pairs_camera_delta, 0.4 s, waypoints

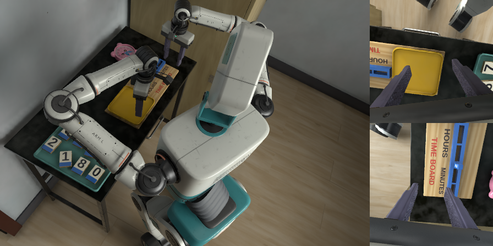R -55 -286 1278, -18 52 84, -85 -51 13, 57. L -169 -76 1126, -19 51 84, -16 83 -53, 88. Base. Camera 1072, 19 -51 -84

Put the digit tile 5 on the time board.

R: position x=-80 y=-8 z=-3 rotation rx=+1.3 ry=-2.3 rz=-3.3 grip=-7 | L: position x=-73 y=+62 z=-27 rotation rx=+6.6 ry=-18.1 rz=-29.8 grip=-39 | base forward=+0 left=+0 turn_left=+0.0
